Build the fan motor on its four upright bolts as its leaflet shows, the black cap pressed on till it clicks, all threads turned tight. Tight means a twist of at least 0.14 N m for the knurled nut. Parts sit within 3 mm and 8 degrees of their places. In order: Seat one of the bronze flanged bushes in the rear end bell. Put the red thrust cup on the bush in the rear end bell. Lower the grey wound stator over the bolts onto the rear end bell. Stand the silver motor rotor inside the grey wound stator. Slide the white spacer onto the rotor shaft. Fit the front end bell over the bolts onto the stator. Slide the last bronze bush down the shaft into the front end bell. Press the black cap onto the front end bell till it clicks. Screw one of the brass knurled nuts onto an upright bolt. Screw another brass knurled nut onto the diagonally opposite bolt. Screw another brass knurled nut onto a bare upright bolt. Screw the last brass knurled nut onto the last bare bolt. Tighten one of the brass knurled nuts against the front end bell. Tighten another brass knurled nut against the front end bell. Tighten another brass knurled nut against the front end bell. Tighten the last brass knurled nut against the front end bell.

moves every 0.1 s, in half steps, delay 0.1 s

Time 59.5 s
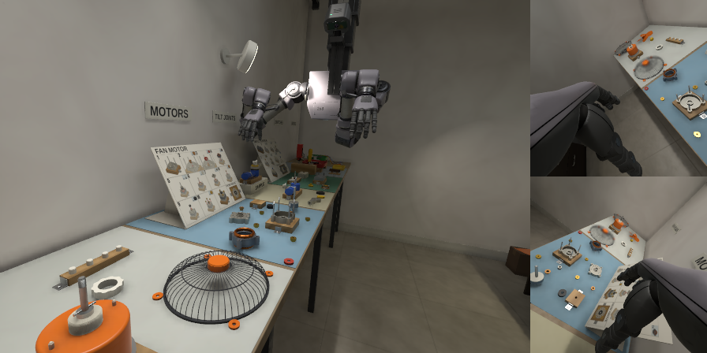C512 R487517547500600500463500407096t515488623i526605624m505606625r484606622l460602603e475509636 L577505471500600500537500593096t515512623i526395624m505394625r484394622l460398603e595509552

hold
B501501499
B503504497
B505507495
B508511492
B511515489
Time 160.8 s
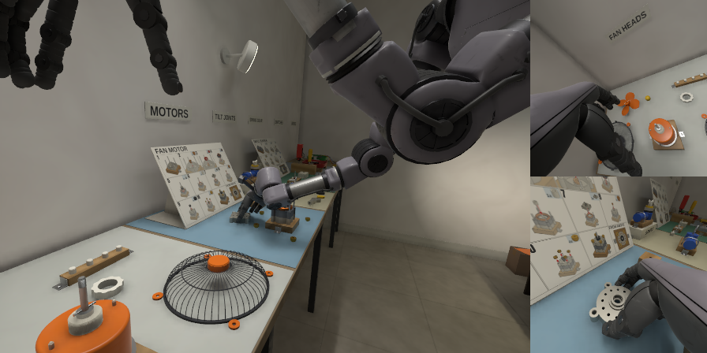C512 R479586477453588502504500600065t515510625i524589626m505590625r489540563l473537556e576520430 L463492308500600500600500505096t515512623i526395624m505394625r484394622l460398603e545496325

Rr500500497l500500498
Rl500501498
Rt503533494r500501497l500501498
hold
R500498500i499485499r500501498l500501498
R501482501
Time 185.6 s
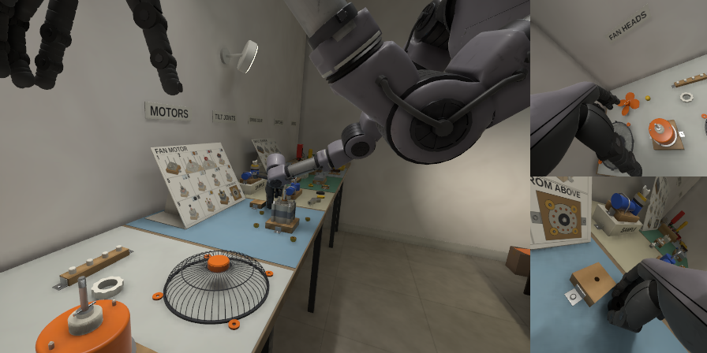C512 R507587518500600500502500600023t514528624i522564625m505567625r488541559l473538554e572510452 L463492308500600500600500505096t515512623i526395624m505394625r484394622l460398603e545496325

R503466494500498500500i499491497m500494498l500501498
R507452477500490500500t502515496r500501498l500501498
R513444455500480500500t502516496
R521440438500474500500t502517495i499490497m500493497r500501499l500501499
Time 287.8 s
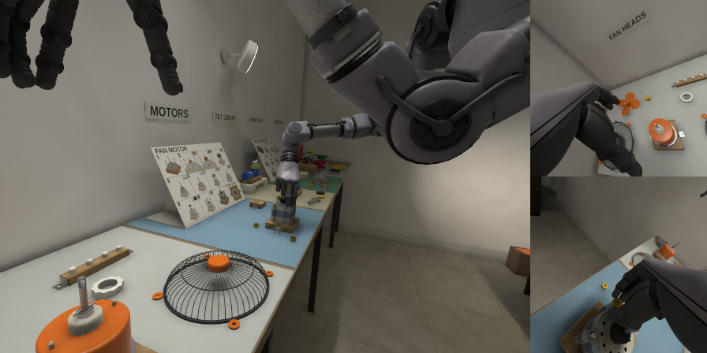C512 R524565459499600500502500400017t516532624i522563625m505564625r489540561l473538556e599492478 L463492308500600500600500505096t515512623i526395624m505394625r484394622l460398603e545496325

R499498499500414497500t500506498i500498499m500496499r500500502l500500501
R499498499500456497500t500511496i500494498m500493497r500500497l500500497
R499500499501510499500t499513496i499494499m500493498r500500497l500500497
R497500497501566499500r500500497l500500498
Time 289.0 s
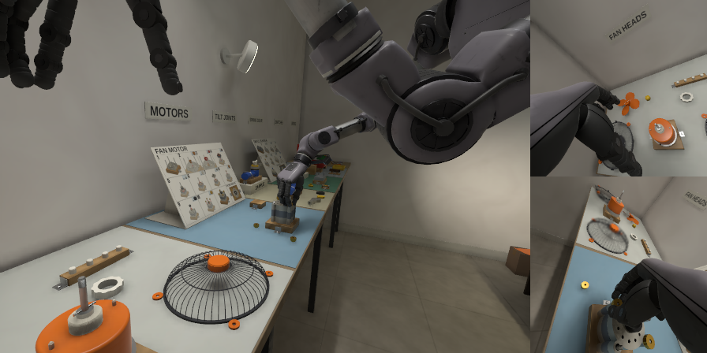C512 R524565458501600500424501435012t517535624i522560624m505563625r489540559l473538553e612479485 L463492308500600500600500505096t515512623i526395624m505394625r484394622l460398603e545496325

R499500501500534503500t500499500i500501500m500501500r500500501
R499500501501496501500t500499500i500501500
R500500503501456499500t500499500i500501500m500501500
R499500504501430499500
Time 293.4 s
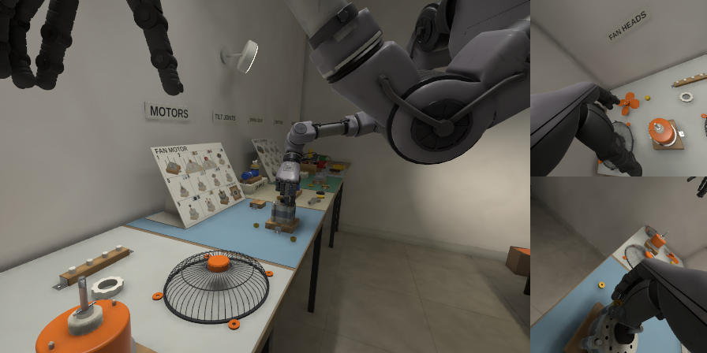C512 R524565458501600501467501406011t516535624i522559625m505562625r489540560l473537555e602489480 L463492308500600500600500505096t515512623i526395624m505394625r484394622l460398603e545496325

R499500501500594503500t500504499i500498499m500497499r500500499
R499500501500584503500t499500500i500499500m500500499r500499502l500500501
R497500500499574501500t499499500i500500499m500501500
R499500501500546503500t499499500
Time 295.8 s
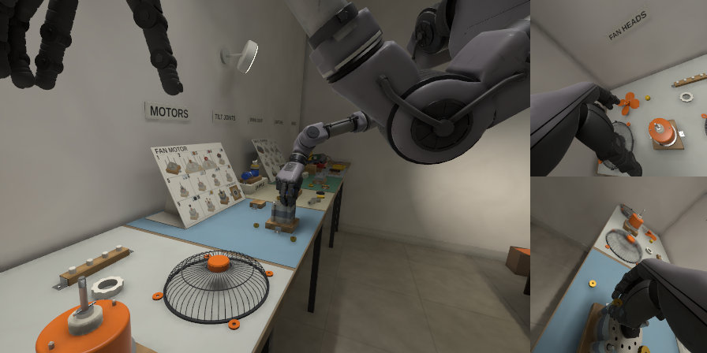C512 R524565458501600500437501422011t517536623i522560624m505563625r489540559l473538554e608482484 L463492308500600500600500505096t515512623i526395624m505394625r484394622l460398603e545496325

R497498500501578501500t499499500i500500499m500501500r500500502
R499498501499554501500t499499500i500500499
R499500501i500501500m500501500
R500500503501478501500
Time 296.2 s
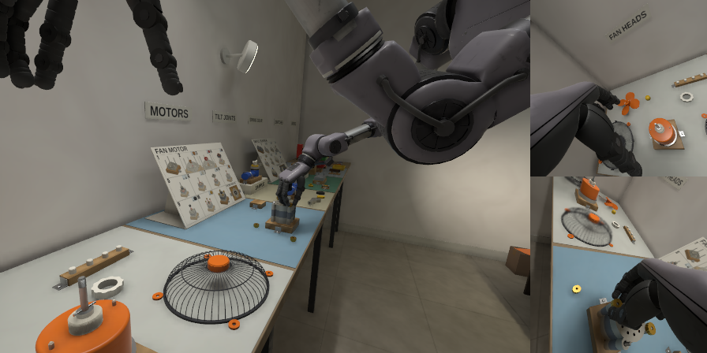C512 R524565458500600499409500458015t516533624i522562624m505564625r489540561l473538555e618483482 L463492308500600500600500505096t515512623i526395624m505394625r484394622l460398603e545496325

R500502503503442500500
R499500504501422499500
R500498503500414500500
R501498499499406499500
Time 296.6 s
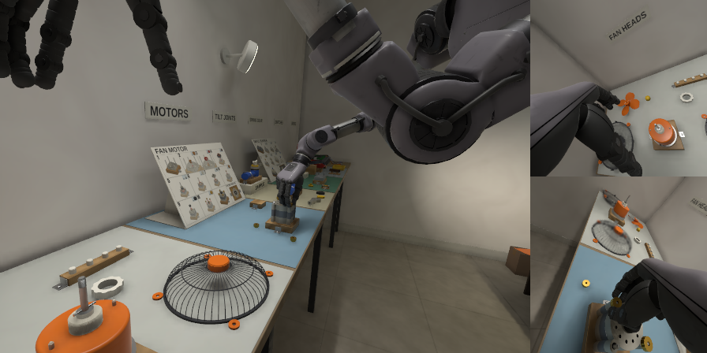C512 R524565459500600501434501425016t516533624i522564625m505564625r489540561l473538555e611480485 L463492308500600500600500505096t515512623i526395624m505394625r484394622l460398603e545496325

R501498499499396499500i500497499
R499498499499390499500t499498501i500501501r500500505l500500504
R500498500499386499500i500502501m500499500l500500505
R499498499500388497500t500505499i500499500m500496499l500500503
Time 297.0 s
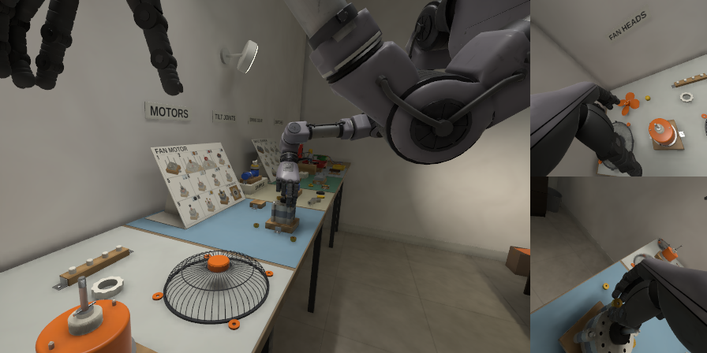C512 R524565459499600500506500400017t516532624i522564625m505565626r489540563l473538557e599493477 L463492308500600500600500505096t515512623i526395624m505394625r484394622l460398603e545496325

R499498499500422497500t501512496i500494498m500493497r500501498l500501498
R497498497500464497500t501515495i499493498m500492497r500500497l500500497
R499500499501524499500r500500497
R500500497500576500500t498513496r500500497l500500498
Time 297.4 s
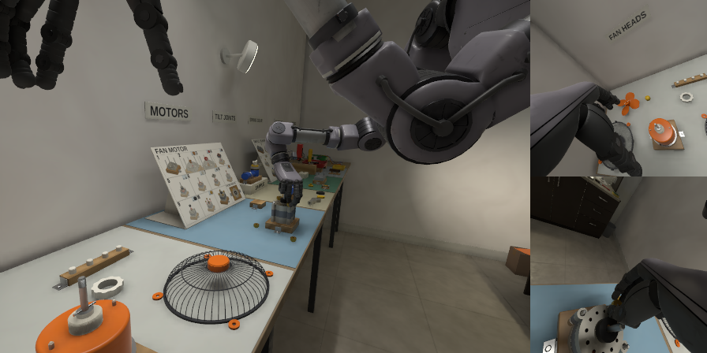C512 R524565459499600500547500412011t518535624i522559624m505561625r489540563l473538556e586504465 L463492308500600500600500505096t515512623i526395624m505394625r484394622l460398603e545496325

R501498499499604499500l500500498
R500498497497612500500r500500497l500500498
R497500497499606501500t501512496m500492497r500501497l500501498
R499500499500602500500
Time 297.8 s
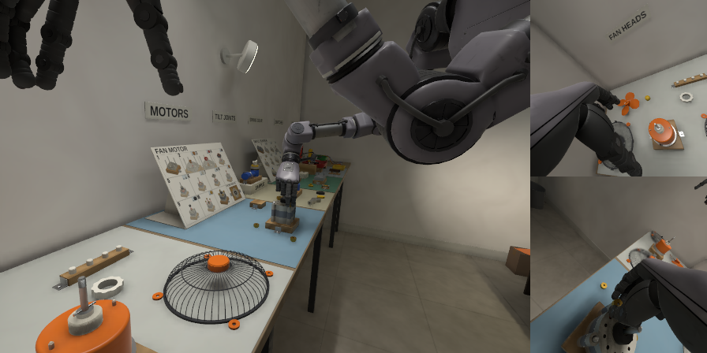C512 R524565458500600501474501403011t516536624i522559624m505563625r489540559l473538554e601491479 L463492308500600500600500505096t515512623i526395624m505394625r484394622l460398603e545496325

R497500500500596503500t501506498i500498499m500495498r500500499l500500499
R497500500500586503500t499500500i500499500m500499500r500499502l500499501
R497500500500582503500t499499500i500500499m500501500
R496498502500558503500t499499500i500501500
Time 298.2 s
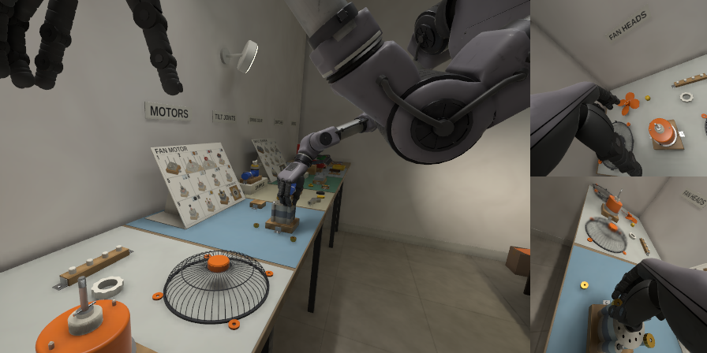C512 R524565458501600500419501442013t516535624i522560624m505564625r489540559l473538554e613480485 L463492308500600500600500505096t515512623i526395624m505394625r484394622l460398603e545496325

R499498501500528503500t500499500m500501500
Rt500499500i500501501m500501500
Rt500499500i500501500
hold
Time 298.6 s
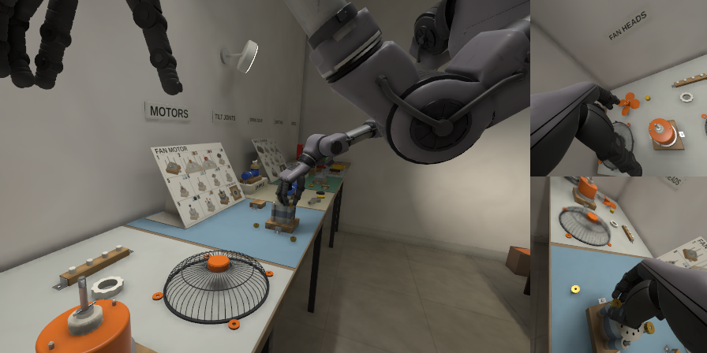C512 R524564458499600500409499459016t516533624i522562625m505565625r489540560l473538554e619483481 L463492308500600500600500505096t515512623i526395624m505394625r484394622l460398603e545496325

Rm500499500
R499500501500494500500
R500502503500464500500
R500502503501436499500
R500500503501420499500
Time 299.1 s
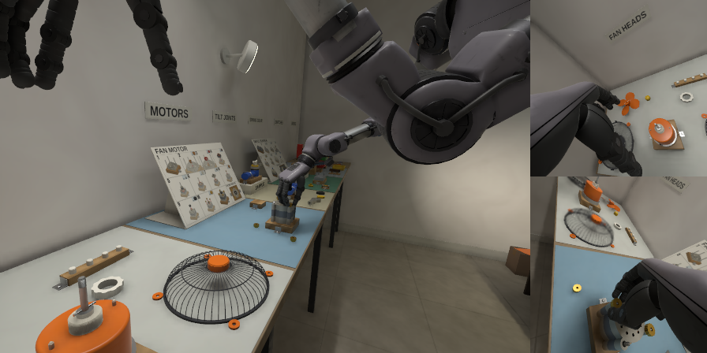C512 R524565458499600500414500449017t516532624i522563624m505564625r489540560l473538554e617481483 L463492308500600500600500505096t515512623i526395624m505394625r484394622l460398603e545496325

R500498500499410499500
R501496499499402499500i500498500
R500496500499392499500
R500498500499392499500t499501501i500502501m500498500r500500506l500500505
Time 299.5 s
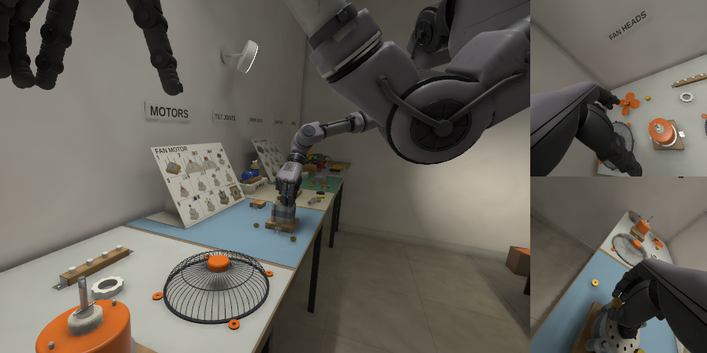C512 R524565459499600501463501407017t516532624i522563625m505564626r489540560l473538554e605485483 L463492308500600500600500505096t515512623i526395624m505394625r484394622l460398603e545496325

R499500499499386499500t499500500i500502501m500499500
R499500499500392497500t500505499i500499500m500497499r500500504
R499500499501434499500t501510497i500495499m500495498r500501498l500500499
R499500499501482499500t500514495i499493498m500493497r500500497
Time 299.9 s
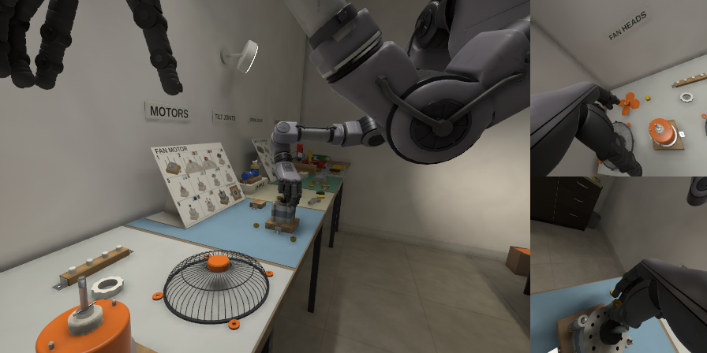C512 R524565459499600500540500408016t516533624i522564625m505563626r489540565l473538559e589502468 L463492308500600500600500505096t515512623i526395624m505394625r484394622l460398603e545496325

R500500497501540499500r500500497l500500497
R500500497499586499500t500514495i500496498m500492497r500500497
R501500499499608499500i500496499l500500498
R500500497500612500500t500513496r500500497l500500498
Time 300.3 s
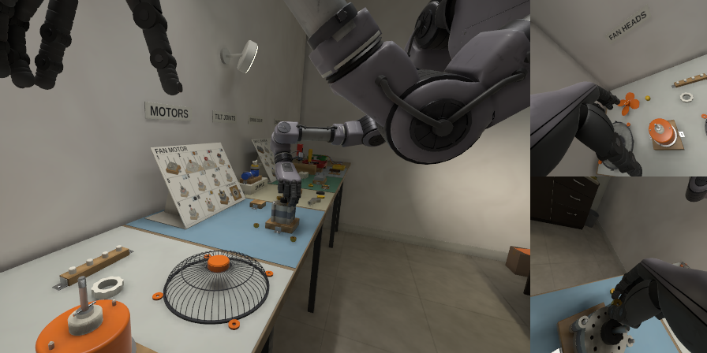C512 R524565459500600501519501402011t517535624i522560624m505562625r489540562l473538556e593499472 L463492308500600500600500505096t515512623i526395624m505394625r484394622l460398603e545496325

R499500499499606501500r500501497l500500498
R500500500499600501500t500512496m500492497l500500498
R497500500500594503500t500505499i500498500m500496499r500500501l500501500
R497500500500584503500t501500500i500500499m500499500l500500501
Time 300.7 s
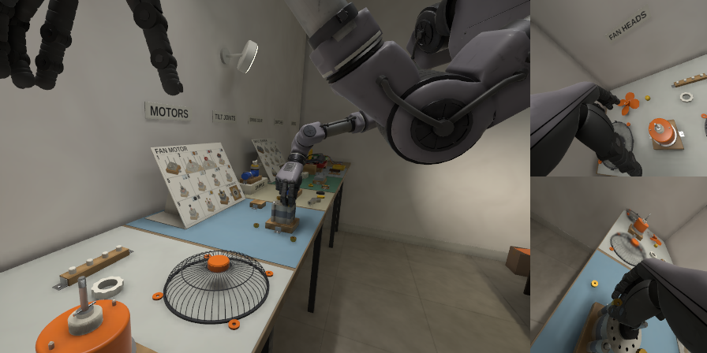C512 R524565458501600500443501418011t516536624i522560625m505563625r488541558l473538554e608481485 L463492308500600500600500505096t515512623i526395624m505394625r484394622l460398603e545496325

R497500500500576503500t500499500i500500499m500501500
R497500500500548503500i500501500
Rt500500499i500501500m500501499
R500500503500476500500t501500499i500501500
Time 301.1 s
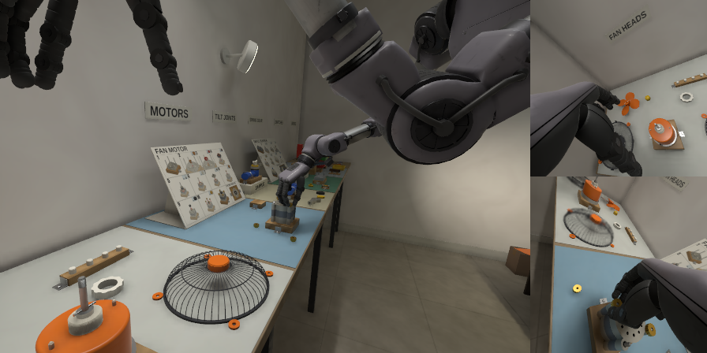C512 R524565458500600500410500457015t516533624i522562624m505564625r488541560l473538555e618483481 L463492308500600500600500505096t515512623i526395624m505394625r484394622l460398603e545496325

R500502503501440499500i500501500m500501500
R499500504503422500500
R501498501500412500500
R503498500499402499500m500499500
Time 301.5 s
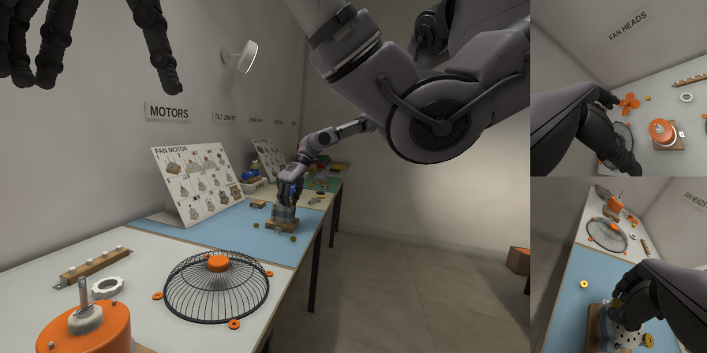C512 R524565458500600501429501429016t517533623i522564625m505565625r488541560l473538555e611480485 L463492308500600500600500505096t515512623i526395624m505394625r484394622l460398603e545496325

R499496499497394500500
R499498499499390499500t498497501i500502500r500499506l500500505
R500498500499388499500t498501501i500502501m500500501
R499498499499390499500t499501500i500500501m500498499
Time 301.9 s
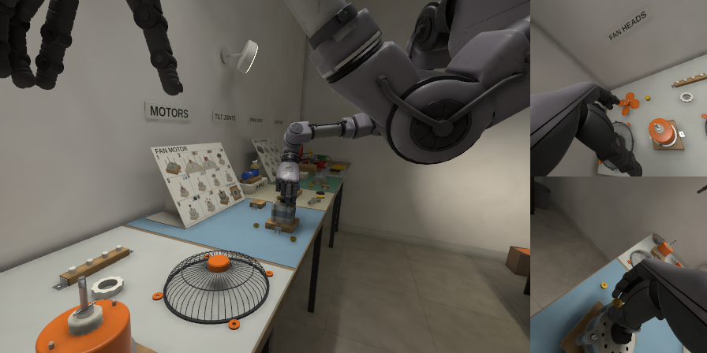C512 R524565459499600500498500400017t517533624i522564625m505564625r489540561l473538556e598494477 L463492308500600500600500505096t515512623i526395624m505394625r484394622l460398603e545496325

R499498499501424499500t500508498i500495499m500495498r500501499l500500499
Rt500512496i499492498m500493497r500500497
R499498499501528499500r500500497l500500497
R499500499499578499500t499513496i500496499m500494498r500500497
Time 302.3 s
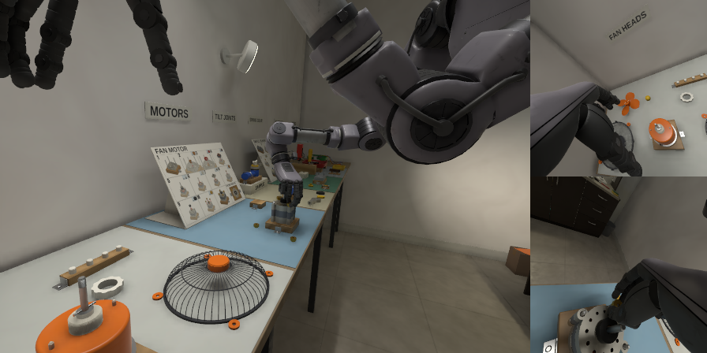C512 R524565459499600500548501412012t517534624i522561624m505562624r489540564l473538558e587504466 L463492308500600500600500505096t515512623i526395624m505394625r484394622l460398603e545496325

R500500497497604500500m500493498r500500497l500500498
R500498497497610500500t501512496l500500498
R497498497499608501500m500492497r500501497l500500498
R497500500500602503500t503511496m500491497l500501498
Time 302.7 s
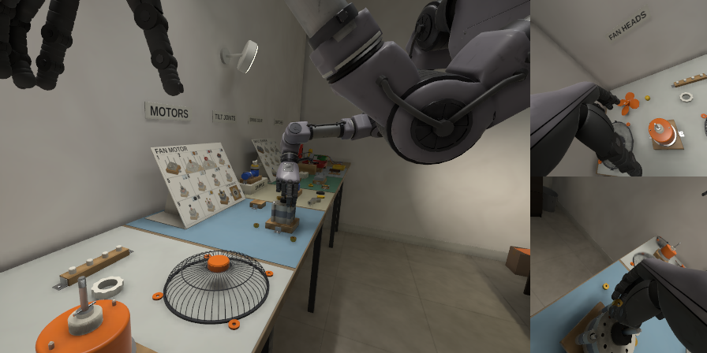C512 R524565459500600501481501402011t515535624i522559624m505563625r489540560l473538555e601490479 L463492308500600500600500505096t515512623i526395624m505394625r484394622l460398603e545496325

R497500500500594503500t501506498i500499499m500495498r500500499l500500499
R496500502499586501500t500499500i500499500m500499500r500499502l500500501
R496500502499580501500i500501500m500501500
R496498502500558503500t500499500
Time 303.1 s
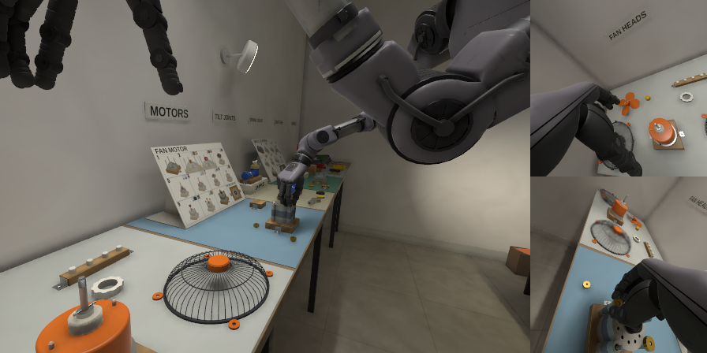C512 R524565458501600500427501431011t515535623i522559624m505564625r488541558l473538554e613480485 L463492308500600500600500505096t515512623i526395624m505394625r484394622l460398603e545496325

Ri500500499m500501500
R497500503501482501500t500499500i500501500m500501500
R499500504501446499500
R500500506501424499500
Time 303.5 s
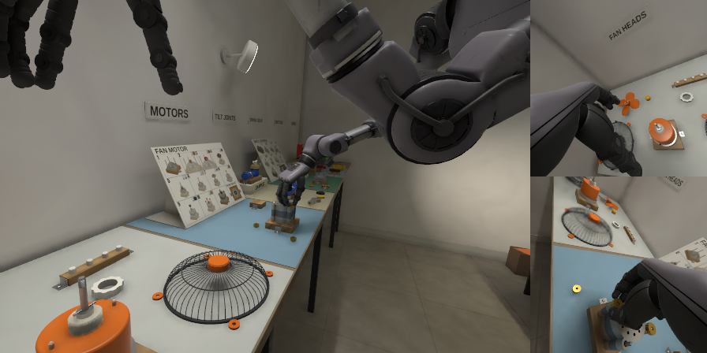C512 R524565458500600500412500453016t515533624i522562624m505565625r489540560l473538555e618483482 L463492308500600500600500505096t515512623i526395624m505394625r484394622l460398603e545496325

R500500503500414500500i500499500m500499500
R501498499499406499500
R501496499497398500500i500497499
R499496499497390500500t500498501i500501501r500500502l500500502
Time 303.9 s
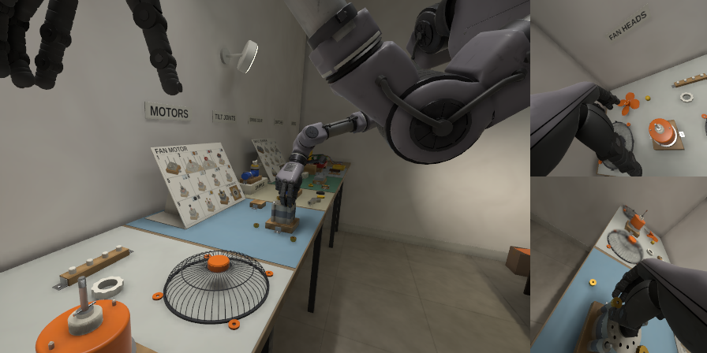C512 R524565459500600501446501416017t515533624i522564625m505565626r489540560l473538555e606484483 L463492308500600500600500505096t515512623i526395624m505394625r484394622l460398603e545496325

R499498499499388499500t500502501i500502501r500500506l500500505
R499500499500386497500t500502499i500501500m500497499r500500505l500500504
R499498499500414497500t501510497i500495499m500493498r500500501l500500501
R497496497500458497500t501513495i499492498m500491497r500500497l500500497
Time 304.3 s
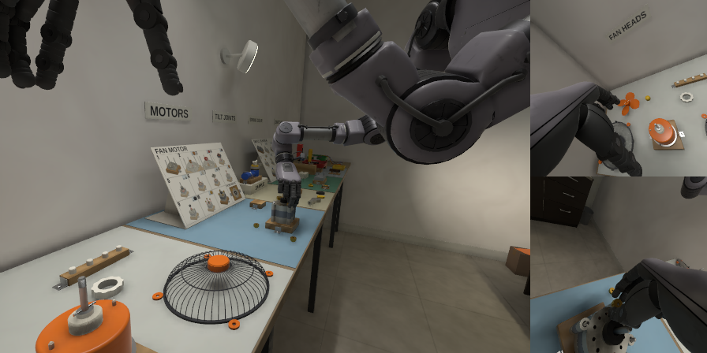C512 R524565459499600500533500406016t516534624i522564625m505564625r489540565l473538559e590501469 L463492308500600500600500505096t515512623i526395624m505394625r484394622l460398603e545496325

R499498499500512500500
R497498497500558500500t499513496r500500497
R500498497499584499500r500500497l500500498
R498498496497592500500t500512496l500500498
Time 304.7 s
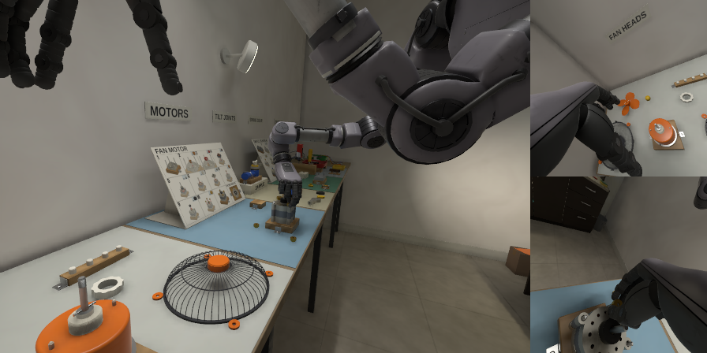C512 R524565459499600501530501405011t516535624i521559624m505562625r489540562l473538556e591501470 L463492308500600500600500505096t515512623i526395624m505394625r484394622l460398603e545496325

R497498497499596501500t501506499i500499500m500496499r500500499l500500499
R497498497499594501500t502500500i500501500m500499500r500500502l500500501
R496498499497568503500t502499500m500499500
R494500500497532503500i500502500m500500499
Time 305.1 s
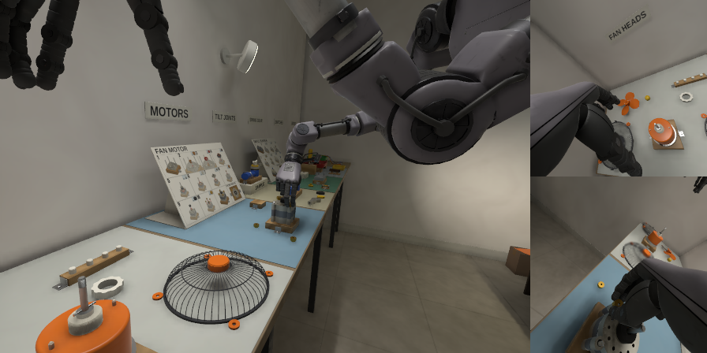C512 R524565458501600501462501407012t515534624i521559624m505564626r489540560l473538555e605485482 L463492308500600500600500505096t515512623i526395624m505394625r484394622l460398603e545496325

Rt501499500m500500499
R499500501i500501500m500501500
Rm500501500
R500500500t500500499
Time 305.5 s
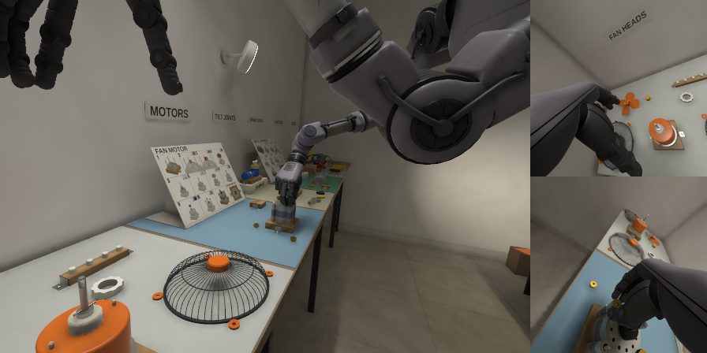C512 R524565458500600500450499414015t516532624i522561624m505564625r489540562l473538556e607482484 L463492308500600500600500505096t515512623i526395624m505394625r484394622l460398603e545496325

R500488500
R500468500t500501500
R499462486500492500500t500497500i500503500m500503500l500500501
R498474463500478500500t499492501i501507501m500506500r500500502l500500502
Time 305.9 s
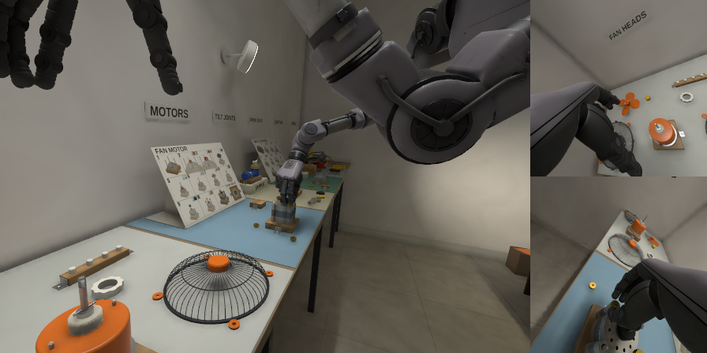C512 R524561458499600500450499414016t517532623i522561624m505565625r489540562l473538556e606477487 L463492308500600500600500505096t515512623i526395624m505394625r484394622l460398603e545496325

R498500445500470500500i501508501r500500503l500500503
R498528439500468500500t499494501r500500503
R497556446500472500500i500503500r500500502
R496578459500478500500
